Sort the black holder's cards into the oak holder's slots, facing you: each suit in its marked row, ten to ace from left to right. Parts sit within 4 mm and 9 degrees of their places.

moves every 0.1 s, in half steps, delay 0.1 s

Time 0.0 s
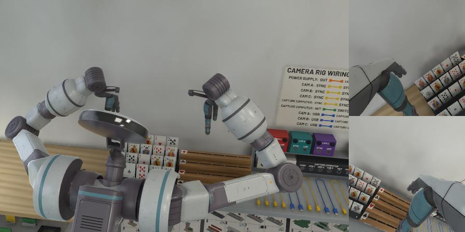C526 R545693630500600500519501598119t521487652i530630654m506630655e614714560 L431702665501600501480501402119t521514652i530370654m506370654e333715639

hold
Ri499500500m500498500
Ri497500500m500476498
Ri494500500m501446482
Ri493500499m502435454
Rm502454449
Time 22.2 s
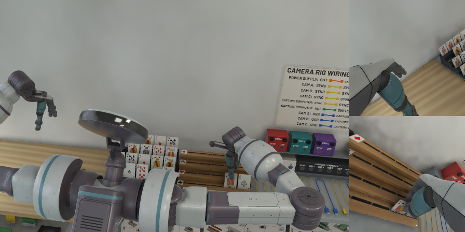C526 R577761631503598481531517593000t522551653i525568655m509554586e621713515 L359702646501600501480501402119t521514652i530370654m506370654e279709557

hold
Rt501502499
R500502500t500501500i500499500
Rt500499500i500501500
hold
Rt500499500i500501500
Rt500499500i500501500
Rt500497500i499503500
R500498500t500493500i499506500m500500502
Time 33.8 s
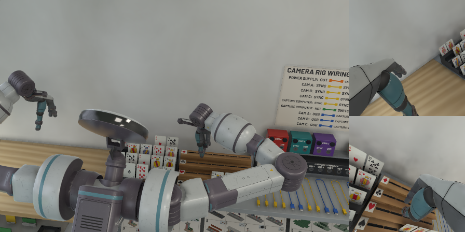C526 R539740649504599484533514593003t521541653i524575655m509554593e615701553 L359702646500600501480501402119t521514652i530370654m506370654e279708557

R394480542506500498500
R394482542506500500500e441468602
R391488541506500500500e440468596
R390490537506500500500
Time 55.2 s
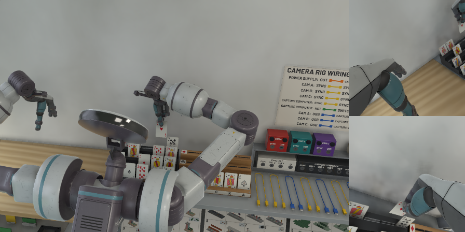C526 R491718685505600493534505594000t521549654i525566655m509554587e578683604 L359702646500600501480501402119t521514652i530370654m506370654e279709557

R562440502e525476466
R583456491498500501500
R600476477498500501500
R608492470496500499500
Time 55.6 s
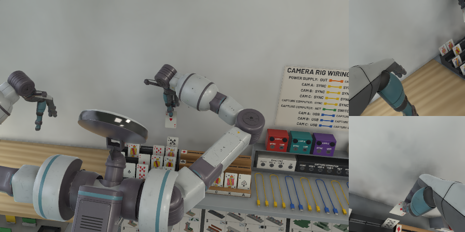C526 R505707685505600492534506594000t521549654i525566655m509554587e582678598 L359702646501600501480501402119t521514652i530370654m506370654e279709557

R611508465496500499500
R608516464496500501500
R607522462494500502500e562526422
R605526461494500500500
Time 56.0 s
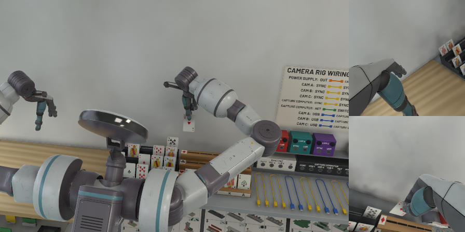C526 R528708677504599489534509594000t521549654i525566655m509554587e596683584 L359702646501600501480501402119t521514652i530370654m506370654e279709557

R604530459494500500500
R602536457
R602538457496502501500
R600542458494502500500e539530421
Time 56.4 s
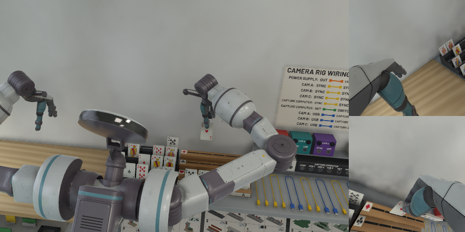C526 R550715669504599486534512593000t521549654i525566655m509554587e608690567 L359702646501600501480501402119t521514652i530370654m506370654e279709557

R597544457494500500500
R595546455494500500500
R595550455
R593552456496500501500
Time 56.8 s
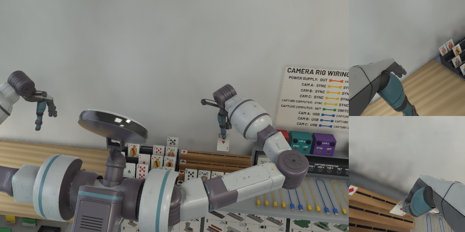C526 R570724659503598482534516593000t521549654i525566655m509554587e615698551 L359702646501600501480501402119t521514652i530370654m506370654e279709557

R588556456
R583558457
R569556460e511524427
R554554465e507516441
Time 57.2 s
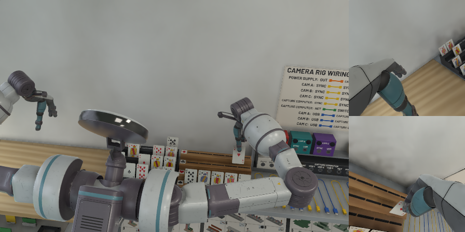C526 R588736650503598481534517592000t521549654i525566655m509554587e620706534 L359702646501600501480501402119t521514652i530370654m506370654e279709557

R533548474
R517544482
R504534488
R500522494
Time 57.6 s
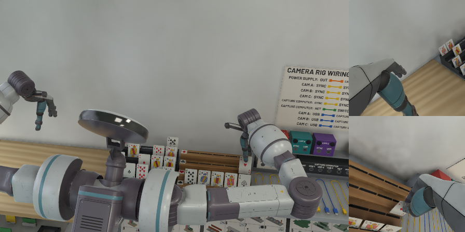C526 R595746645503598481534517592000t521549654i525566655m509554587e621709524 L359702646501600501480501402119t521514652i530370654m506370654e279709557

hold
R499502498
hold
hold
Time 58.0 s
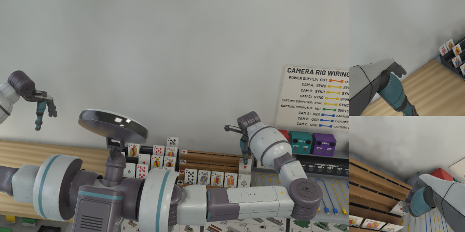C526 R595748644503598481534517592000t521549654i525566655m509554587e621710522 L359702646500600501480501402119t521514652i530370654m506370654e279709557

R500504500t502505499m500500499
R499506498501500502500
R499510496
R498512494
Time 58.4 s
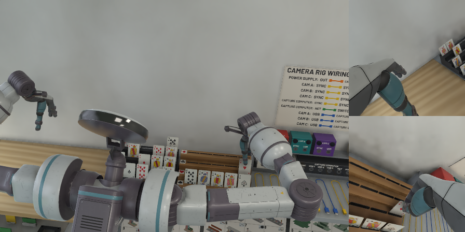C526 R594748644502598481534517592000t521549654i525566655m509554586e621710522 L359702646500600501480501402119t521514652i530370654m506370654e279709557

R498518494
R498520494
R500522494
R500518494
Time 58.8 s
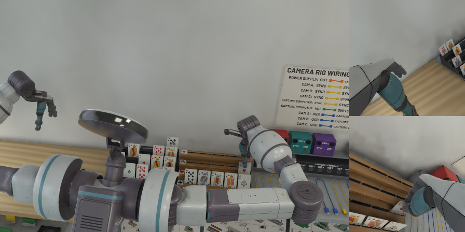C526 R594752643502598481534517593000t521549654i525566655m509554586e621711520 L359702646501600501480501402119t521514652i530370654m506370654e279709557

R501512496
hold
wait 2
R500502500t500502499i500498499
Rt500501500i500501500
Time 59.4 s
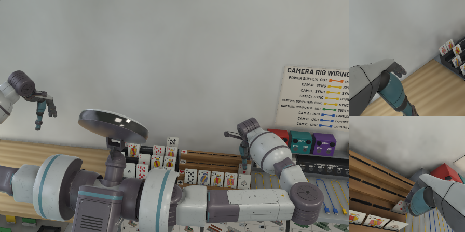C526 R594754642502598481534517593000t521549654i525566655m509554586e621711519 L359702646500600501480501402119t521514652i530370654m506370654e279709557

Rt500499500
R499502498
Ri500503501
R500500500t501500499i499504501
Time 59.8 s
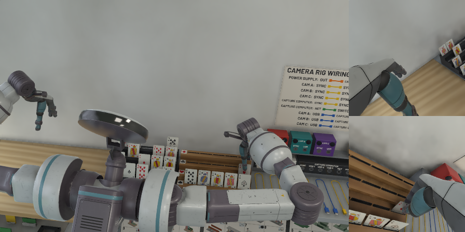C526 R594754642502598481534517593000t521546654i525564655m509554586e621711519 L359702646500600501480501402119t521514652i530370654m506370654e279709557

R501498502t501496499i499509500
R501494502t501493499i498513499m500500503
R499486504i498512500m500500505
R499476509t500497500i500504500m500500503
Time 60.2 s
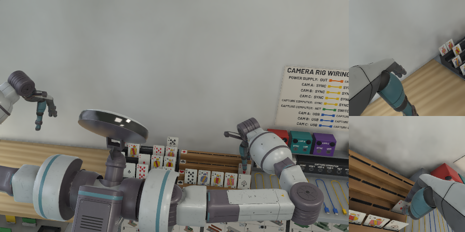C526 R594754642502598481534517592000t522543653i524572655m509554587e621711519 L359702646500600501480501402119t521514652i530370654m506370654e279709557

R490462514m500500503
R475452519t500501500m500500503
R446450522
R422452524i500499500e494474557 Le500502500
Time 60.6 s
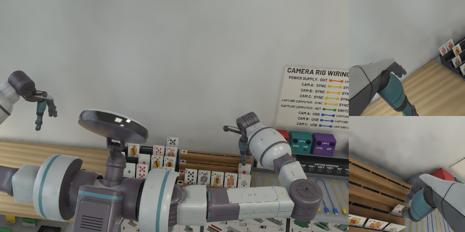C526 R592747645502598481534517593004t522540653i524576655m509554592e621710523 L359702646500600501480501402119t521514652i530370654m506370654e279709557

R403460524e491470566
R396468522502500499500e489474567
R391478520502500499500e486476570
R390482518502500499500
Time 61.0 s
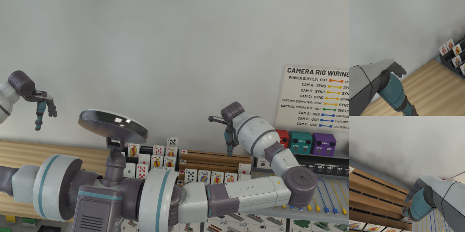C526 R573738650502598482534516593003t522541653i524575655m509554593e619705536 L359702646500600501480501402119t521514652i530370654m506370654e279709557

R390486518502500499500
R389488516504500499500
R389492516e472474579
R389494514502500499500e468470580
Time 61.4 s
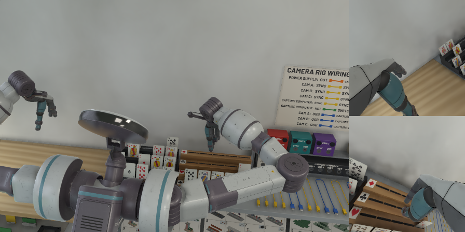C526 R550735653503599484534514593003t522541653i524575655m509554593e615700552 L359702646500600501480501402119t521514652i530370654m506370654e279709558

R389494514504500501500
R389496514
R390500512502498499500
R388500512504498499500e446474586
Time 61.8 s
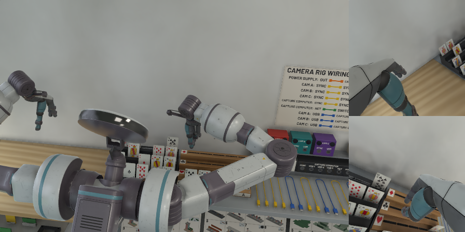C526 R527734656504599486535512593003t522541653i524575655m509554593e608695570 L359702646500600501480501402119t521514652i530370654m506370654e279708557

R388502512504500499500e442474585
R388502512504500501500e434478586
R387504510504500501500e433478582
R389506510
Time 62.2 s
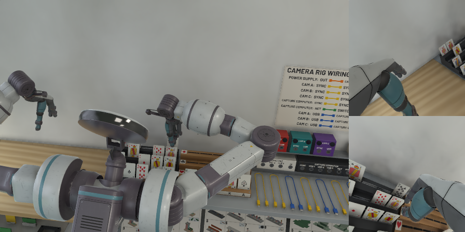C526 R503734659504599489534509594003t522541653i524575655m509554593e595690588 L359702646500600501480501402119t521514652i530370654m506370654e279709558

R389506510504500499500
R387510510
R389512510504500499500
R389514508e408464560
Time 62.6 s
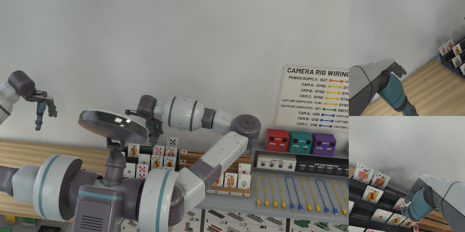C526 R480736661505599491534507594003t522541653i524575655m509554593e578687605 L359702646500600501480501402119t521514652i530370654m506370654e279709558

R390516505503498501500e407450548
R390516505e402464548
R396522505503500501500e407488548
R406528504
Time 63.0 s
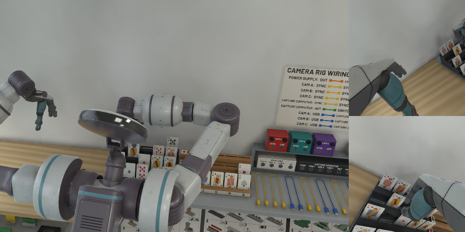C526 R457739662505600492534505594003t522541653i524575655m509554593e558679617 L359702646500600501480501402119t521514652i530370654m506370654e279709558

R428530499
R449534494
R474536492
R490538489
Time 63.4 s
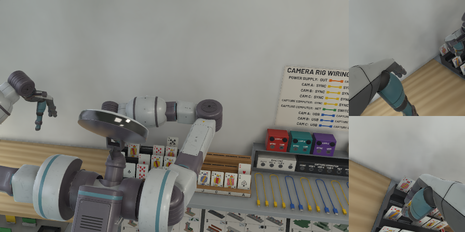C526 R441745662505600493534505594003t522541653i524575655m509554593e543681624 L359702646500600501480501402119t521514652i530370654m506370654e279709557

R499530490
R500520494
hold
hold
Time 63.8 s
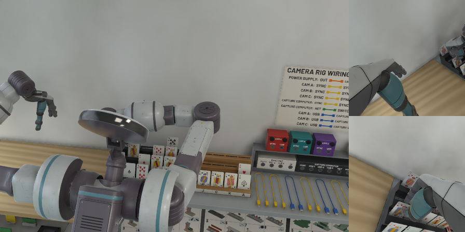C526 R439751660505600493534505594003t522541653i524575655m509554593e542684626 L359702646500600501480501402119t521514652i530370654m506370654e279709557

R500500500
hold
Rt500501500i500498500
R499504498t500504500i500495500
R501506496i500495500
R501508496t500504500i501494500
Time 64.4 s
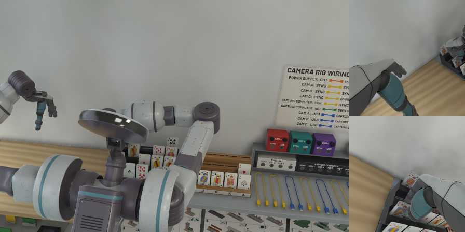C526 R439752660505600493534505594001t522543653i524573655m509554593e542684626 L359702646500600501480501402119t521514652i530370654m506370654e279709557

R499506496t500504500i501494500
Rt500504500
Rt499504500
Rt499500500
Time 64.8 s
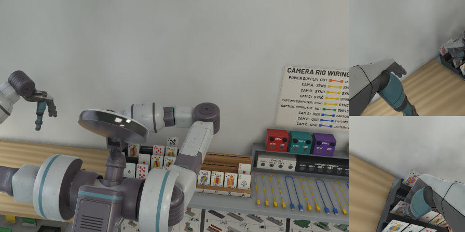C526 R439753659505600493534505594000t522547653i525567656m509554593e542685626 L359702646500600501480501402119t521514652i530370654m506370654e279709557

R500498500t500502499i500495499m500500498
R501490504m500500497
R503478508t501504499i501495499m500500496
R503458514m500500496
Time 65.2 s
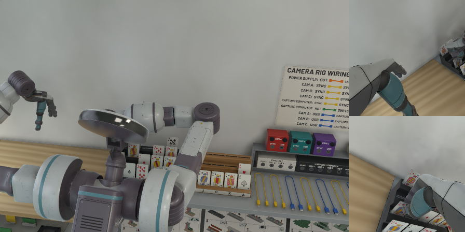C526 R439753659505600493534505594000t521547653i525564655m509554591e542684626 L359702646500600501480501402119t521514652i530370654m506370654e279709557

R502440518
R503428520m500500498
R509428520
R527434518
